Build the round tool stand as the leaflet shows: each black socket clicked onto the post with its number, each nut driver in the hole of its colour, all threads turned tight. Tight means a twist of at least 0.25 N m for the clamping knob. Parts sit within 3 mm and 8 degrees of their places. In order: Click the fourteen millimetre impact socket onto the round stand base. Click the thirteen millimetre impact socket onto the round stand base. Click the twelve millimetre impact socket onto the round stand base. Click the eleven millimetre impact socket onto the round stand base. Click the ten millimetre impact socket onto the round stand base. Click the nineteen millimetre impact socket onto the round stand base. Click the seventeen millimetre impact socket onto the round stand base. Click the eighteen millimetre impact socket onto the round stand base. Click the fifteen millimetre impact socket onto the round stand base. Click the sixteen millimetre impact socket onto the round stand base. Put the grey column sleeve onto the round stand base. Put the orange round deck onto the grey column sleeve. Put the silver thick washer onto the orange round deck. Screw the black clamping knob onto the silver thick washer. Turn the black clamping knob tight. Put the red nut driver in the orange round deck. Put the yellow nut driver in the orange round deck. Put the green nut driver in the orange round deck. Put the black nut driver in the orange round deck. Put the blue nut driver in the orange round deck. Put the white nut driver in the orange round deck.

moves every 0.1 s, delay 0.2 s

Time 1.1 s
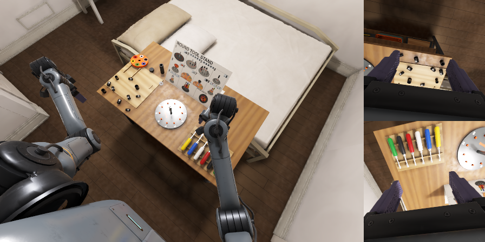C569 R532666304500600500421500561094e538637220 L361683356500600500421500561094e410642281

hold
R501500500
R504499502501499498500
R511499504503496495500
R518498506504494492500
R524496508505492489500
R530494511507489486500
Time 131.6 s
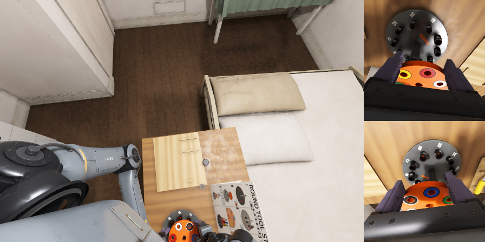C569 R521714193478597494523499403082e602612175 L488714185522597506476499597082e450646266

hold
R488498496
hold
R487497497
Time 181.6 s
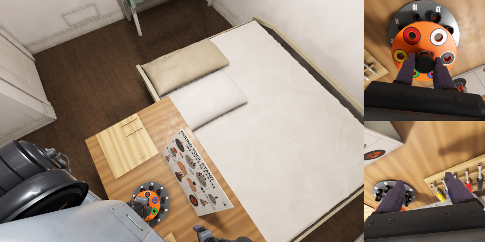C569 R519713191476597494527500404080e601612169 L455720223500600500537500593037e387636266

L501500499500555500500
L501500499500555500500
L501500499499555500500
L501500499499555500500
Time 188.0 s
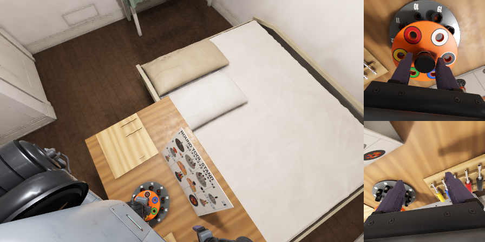C569 R519713191476597493527500404080e601612169 L455720223500600499493501600047e383634256

L500500501500495500460
L500500500500500500500
L500500499500501500460
L500500500500501500490
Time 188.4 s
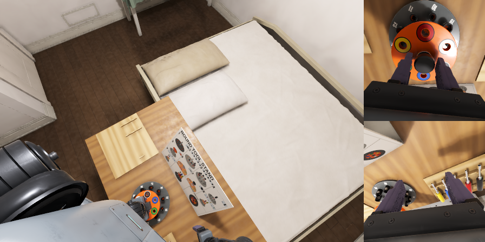C569 R519713191476597493527500404080e601612169 L455721223500600500466500594037e382634252

L501500499500512500490
L501500499500533500490
L501500499500548500500
L501500499500553500500
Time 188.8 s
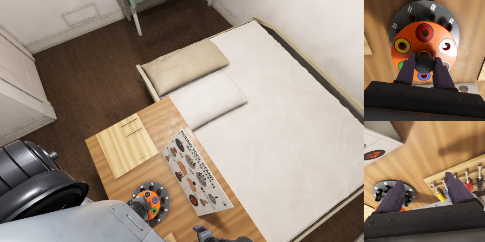C569 R519713191476597494527500404080e601612169 L455721223499600500479500598036e384635257

L501500499500554500500
L501500499500554500500
L501500499500553500500
L501500499499553500500
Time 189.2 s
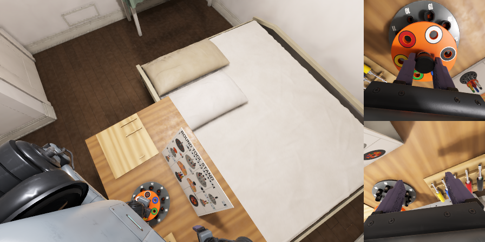C569 R519713191476597494527500404080e601612169 L455721223500600500555500583036e390636272

L501500499499553500500
L501500499500553500500
L501500499500553500500
L501500499500552500500
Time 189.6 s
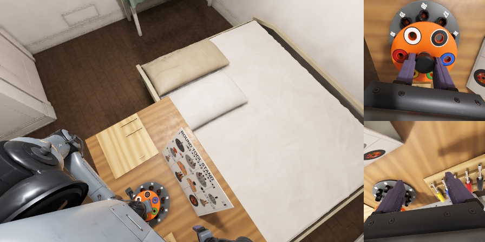C569 R519713191476597494527500404080e601612169 L455721223500600501598500518036e397635283

L501500499500553500500
L501500499500553500500
L501500499500553500500e514500510
L501500499500553500500
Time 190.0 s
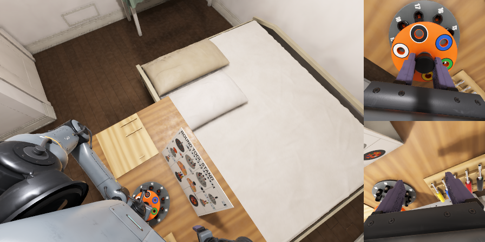C569 R519713191476597494527500404080e601612169 L455721223500600500582500442036e404635291

L501500499500548500500
L500500499500539500500
L500500500500532500500
L500500500500530500500
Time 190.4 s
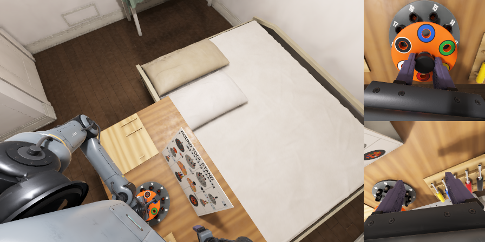C569 R519713191476597494527500404080e601612169 L455721223500600500522500402036e411635295

L500500500500530500500
L501500500500530500500
L500500500500526500500
L500500500500518500500
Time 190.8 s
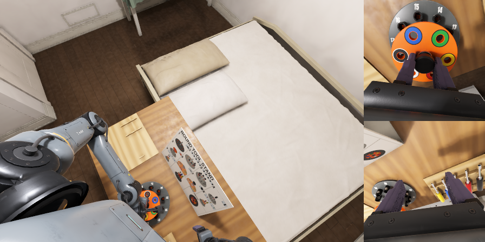C569 R519713191476597493527500404080e601612169 L455721223500600500477500403036e417635297

L500500500500512500500
L500500500500511500500
L501500500500511500500
L501500500500511500500
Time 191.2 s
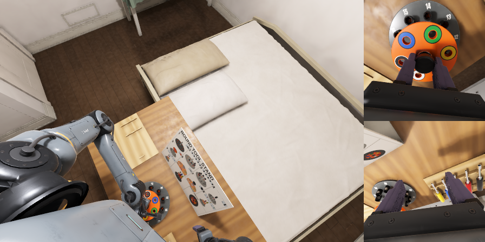C569 R519713191476597493527500404080e601612169 L455721223500600500454500411036e421635298

L501500500500511500500
L500500500500511500500
L500500500500512500500
L501500500500512500500
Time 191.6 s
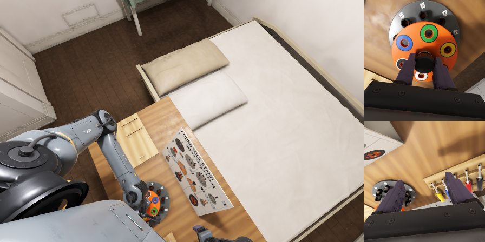C569 R519713191476597493527500404080e601612169 L455721223500600500442500419036e424635299

L501500500500512500500
L501500500500512500500
L500500500500498500500
hold
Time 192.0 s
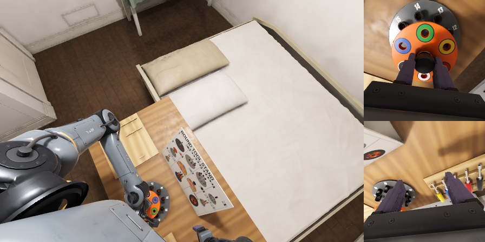C569 R519713191476597493527500404080e601612169 L455721223500600500431500428037e427635299

hold
hold
hold
L500500500500499500500
L500500500500501500500
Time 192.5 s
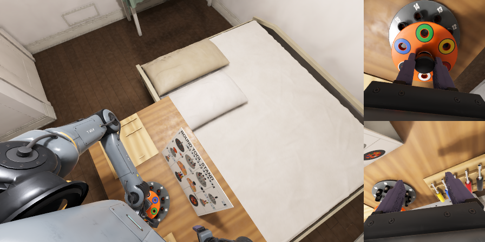C569 R519713191476597493527500404080e601612169 L455721223500600500432500427036e427635299

L500500500500503500500
L500500500500504500500
hold
hold
L500500500500503500514
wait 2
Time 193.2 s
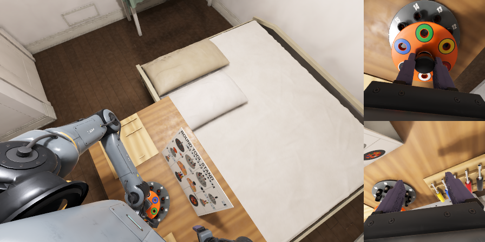C569 R519713191476597493527500404080e601612169 L455721223500600500431500427036e427635299

hold
hold
hold
L500496500
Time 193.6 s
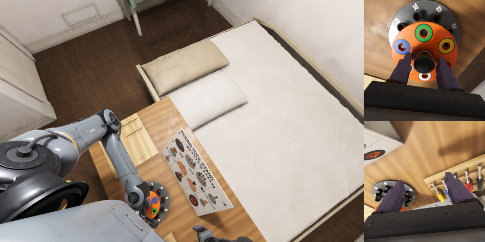C569 R519713191476597493527500404080e601612169 L455721223500600500430500429050e427635299

L500490500
L500483500
L500476499
L496476510500498500500
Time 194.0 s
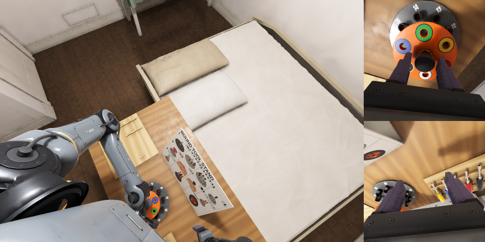C569 R519713191476597493527500404080e601612169 L455718223500600500430500429050e423636298

L490481529500494500500
L487485546501491500500e476466535
L484489553501489500500e480452546
L481493555500487500500
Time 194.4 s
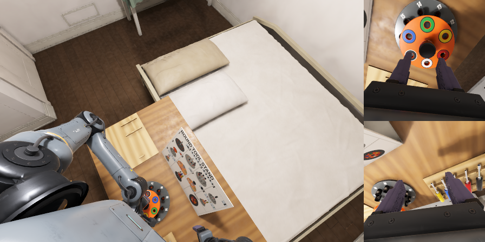C569 R516712194476597494525500403080e599611171 L451707236500600500433500426050e408627308

L481495559500487500500
L480495560500487500500
L480497560500487500500
L481498561500487500500
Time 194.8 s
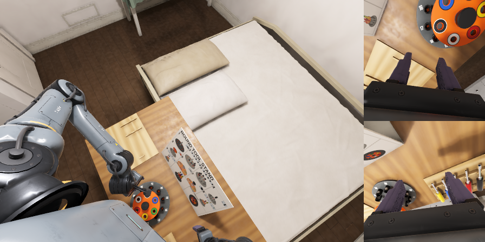C569 R519713191476597494527500404080e601612169 L444705256500600500449500414050e395603317

L481499562500487500500
L480499562500486500500
L479500561500486500500
L479501561500487500500
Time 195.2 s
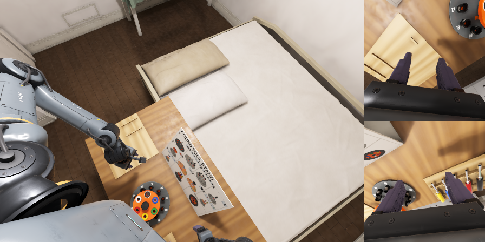C569 R519713191476597494527500404080e601612169 L435704283500600500468500405050e380586314

L480503562500487500500
L482504558500487500500
L483505552500489500500
L486506541500491500500
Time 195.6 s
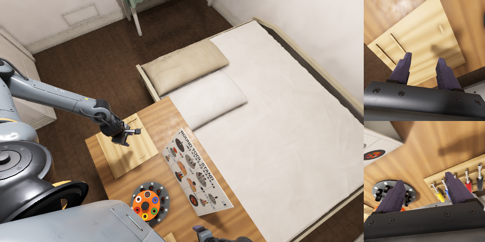C569 R519713191476597494527500404080e601612169 L426705310500600500488500401050e375579311

L491507528501494501500
L496506515501497501500
L499503505
L499501501
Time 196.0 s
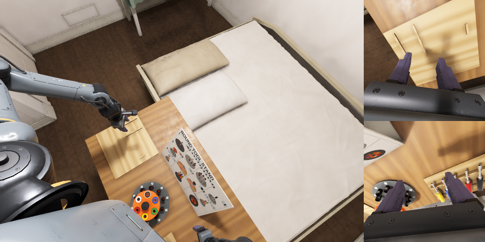C569 R519713191476597494527500404080e601612169 L421708326500600500500500400050e377579312

L500501500500500500500
hold
hold
B499499500
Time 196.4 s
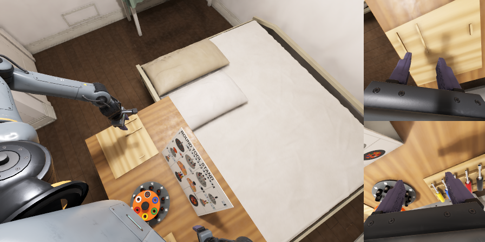C569 R519713191476597493527500404080e601612169 L421709326500600500500500400050e377580313

B495497500
B489494500
B482490500
B477486500
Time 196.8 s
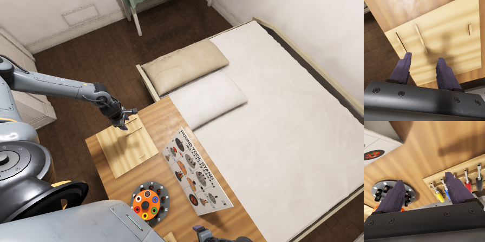C568 R516712193476597494525500403080e598611170 L421707330500600500499500400050e376579317

L500500499 B471483500
B466480499
B462478499
B457475500
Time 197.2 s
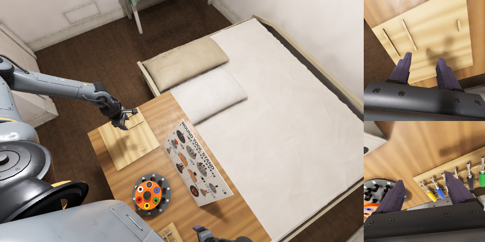C569 R516718180476597494526500403080e599617158 L420713317500600500499500400050e376584304

B453472500
B449470499
B447469499
B444467500
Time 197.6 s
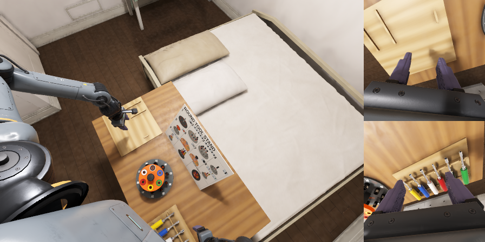C568 R520713183476597493527500404080e602612162 L422708319500600500500500400050e378580305

B441465500
B439464499
B439464499
B438464499
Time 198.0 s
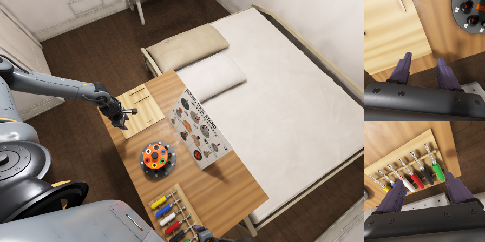C569 R518712185476597493527500404080e601611163 L421707321500600500500500400050e376578308

B438464500
B439464500
B441465499
B442466499
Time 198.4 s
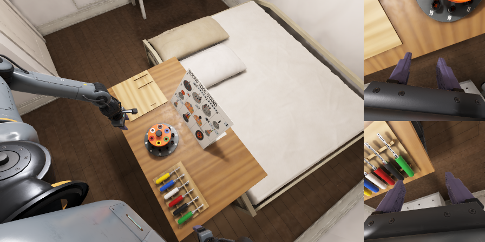C569 R518715181476597493527500404080e600614160 L420710317500600500500500400050e376581304

B444467499
B447469500
B450471500
B454473500
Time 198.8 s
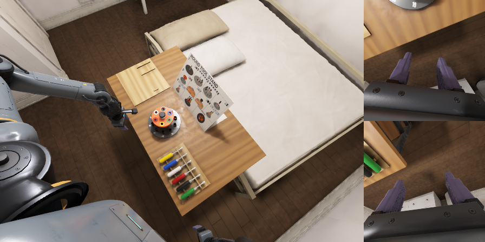C568 R519714186476597494526500404080e601613164 L422709323500600500500500400050e377580310

B459475499
B463478499
B468481500
B473484500
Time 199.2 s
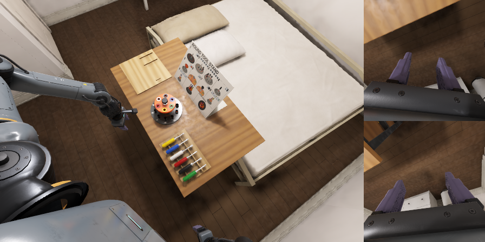C569 R517714185476597493527500404080e599613163 L419709320500600500500500400050e375580307

B479488500
B484491500
B490494500
hold
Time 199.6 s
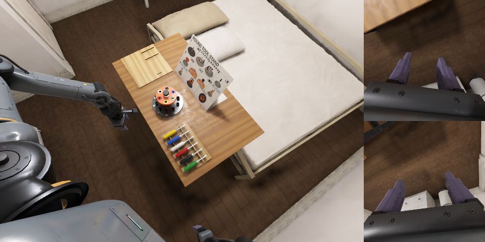C568 R518713192476597494526500404080e600612169 L421708328500600500499500400050e377579315

hold
hold
hold
hold
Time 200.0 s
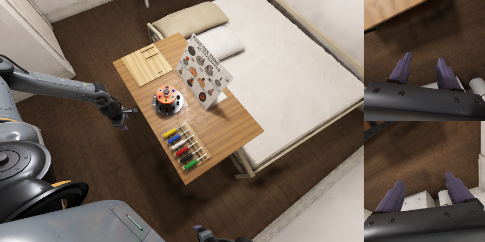C569 R520715189476597494526500403080e603614167 L424710326500600500499500400050e379581312

hold
L506496498500498500500
L514492496500496500500
L525491494500492500500
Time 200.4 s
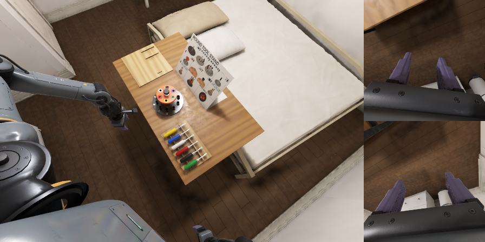C569 R520715189476597494526500403080e603614167 L425710325500600500500500400050e380581312

L535492490500489500500
L545493487500487500500
L550495486500485500500
L553496486500485500500
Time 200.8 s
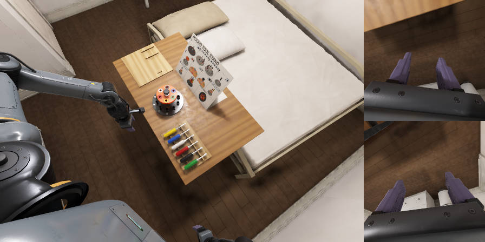C569 R520715189476597494526500403080e603614167 L439706321500600500516500401050e385585316

L553497486500486500500
L554498485500487500500e544519517
L555500485500487500500
L557500485500488500500
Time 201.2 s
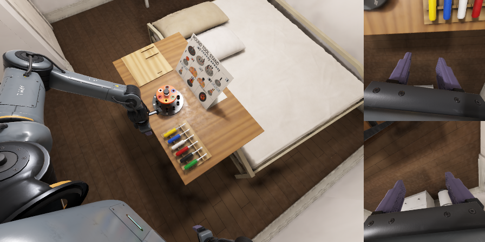C569 R520715189476597494526500403080e603614167 L463705315500600500537500407050e401593323

L558501483500490500500
L559502483500492500500
L558504484500494500500
L552505486
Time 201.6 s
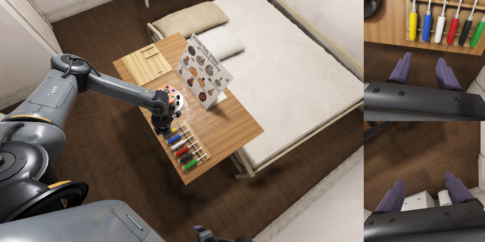C569 R520715189476597494526500403080e603614167 L488705307500600500551500414050e425602327

L544506487
L531507491
L518507495
L507505498
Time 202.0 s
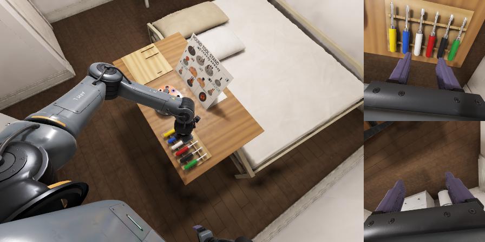C569 R521715189476597494526500403080e603614167 L508708302500600500553500415050e444608324

L502502499
hold
hold
L496496497
L493492493499498501484
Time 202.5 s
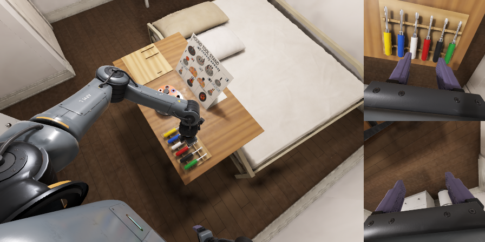C569 R520715189476597494526500403080e603614167 L510709301500600500553500415050e446609323

L492495492498490502500
L492501492497481504500
L492504492495473506500
L494504493493468506500
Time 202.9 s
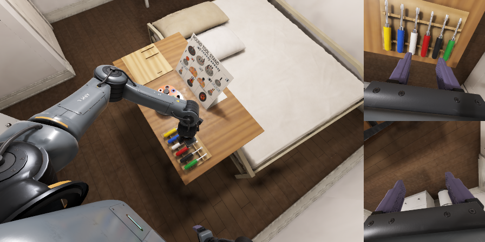C569 R520715189476597494526500403080e603614167 L507707299498600498561500421037e445610323

L495505494492466505500e495506497
L495506495492466504500
L496505495491466503500
L496505494490465502500
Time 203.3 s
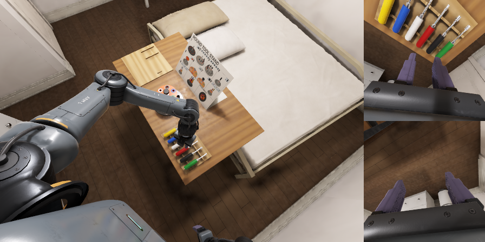C569 R520715189476597494526500403080e603614167 L504709296494599485591500459034e442613321

L497506495490465501500
L497507495490465499500
L498507496490465497500
L497507496491465496500
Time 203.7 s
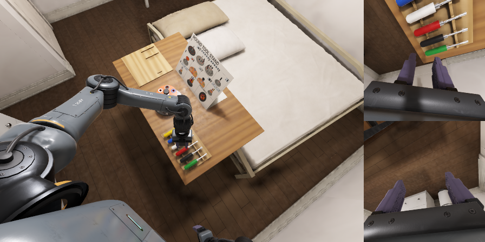C569 R520715189476597494526500403080e603614167 L503712293503595470599500511034e431617319

L498507496492465495500
L498507496492466494500
L498508497493466493500
L498509498494466493500
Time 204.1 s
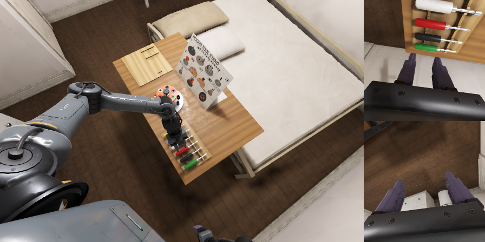C569 R520715189476597494526500403080e603614167 L502715292527590465579500561034e414620313

L499509498495467492500
L499509498497468491500e469503478
L499510497498469491500
L499510498499470491500
